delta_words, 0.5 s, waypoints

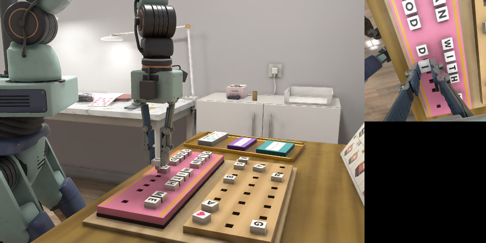R -54 228 767, -1 100 1, 93 1 -36, 22. Base. Camera 307, 0 20 98, 100 0 0

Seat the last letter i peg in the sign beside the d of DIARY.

R right 1 down 8 near 1 tipaway 0 close 8
